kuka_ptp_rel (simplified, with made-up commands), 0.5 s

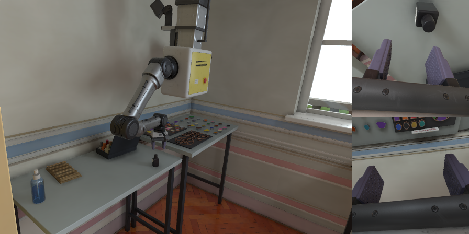R joints 121 74 -84 140 -57 105 -109, 281 -300 1419, 0 0 -100, 0 100 0, 94. L joints -3 50 -82 139 3 -89 44, 61 177 943, 0 0 -100, 66 75 0, 54. Torso joints 560. Base. Camera -643 1210 1476, 48 -84 -26, -85 -52 7

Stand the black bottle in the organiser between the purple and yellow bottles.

R: PTP_REL {A1 -0.01, A2 -0.04, A3 -0.01, A4 0.05, A5 0.02, A6 -0.08, A7 0.08}
L: PTP_REL {A1 -3.15, A2 5.41, A3 1.29, A4 -0.72, A5 -1.60, A6 6.34, A7 5.22}
